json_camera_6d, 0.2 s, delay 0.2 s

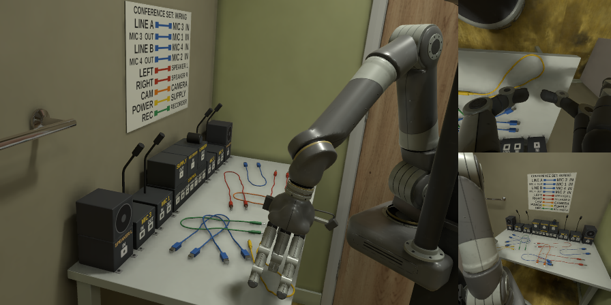R 105 258 884, -26 93 26, -25 19 -95, 20, tips 0 -22 158, 30 125 157, 0 21 160, -30 124 157. Camera 574, 7 -95 -30
{"arm": {"position": [0.105, 0.258, 0.884], "rotation": [0.933, 0.310, -0.183, -0.250, 0.192, -0.949], "gripper": 0.020, "thumb": [0.000, -0.022, 0.158], "index": [0.030, 0.125, 0.157], "middle": [0.000, 0.021, 0.160], "ring": [-0.030, 0.124, 0.157]}}

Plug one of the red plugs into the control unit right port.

{"arm": {"position": [0.094, 0.238, 0.933], "rotation": [0.963, 0.268, -0.033, -0.094, 0.220, -0.971], "gripper": 0.022, "thumb": [0.000, -0.024, 0.158], "index": [0.030, 0.124, 0.158], "middle": [0.000, 0.022, 0.160], "ring": [-0.030, 0.125, 0.157]}}
